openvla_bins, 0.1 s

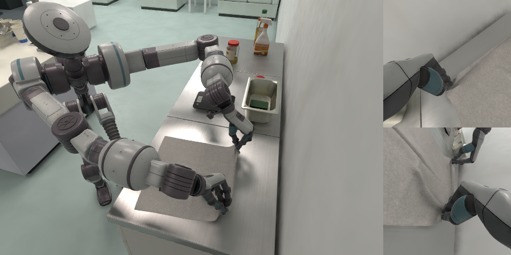R 113 267 840, 47 82 34, 53 -56 64, 0, tips 21 46 154, 30 60 154, 10 60 155. L 204 74 1063, 0 76 65, -93 -24 27, 0, tips 19 -55 151, 31 -61 154, 3 -60 154. Camera 805, 0 -75 -66

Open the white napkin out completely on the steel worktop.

129 132 130 128 130 129 0 128 128 128 128 128 128 128 128 128 129 132 131 128 125 125 0 128 128 128 128 128 128 128 128 128
